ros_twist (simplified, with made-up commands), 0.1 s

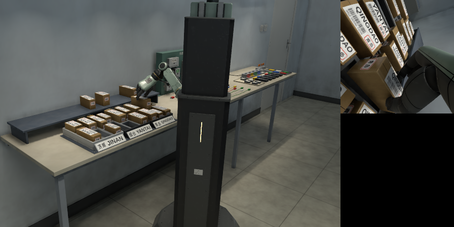R 352 468 55, 26 46 -85, -86 50 0, 25, tips 20 25 148, 20 85 150, 8 55 76, -13 52 68. Base. Camera -1602 -93 666, 93 17 -34, 19 -98 3

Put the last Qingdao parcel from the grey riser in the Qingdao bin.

twist: {linear: {x: 0.005, y: 0.005, z: -0.042}, angular: {x: 0.00, y: 0.00, z: 0.00}}
gripper: {position: 0.010}
thumb: {thumb_x: 0.000, thumb_y: 0.000, thumb_z: 0.000}
index: {index_x: 0.000, index_y: 0.000, index_z: 0.000}
middle: {middle_x: 0.000, middle_y: 0.000, middle_z: 0.000}
ring: {ring_x: 0.000, ring_y: 0.000, ring_z: 0.000}
cmd_vel: {linear: {x: 0.000, y: 0.000}, angular: {z: 0.00}}
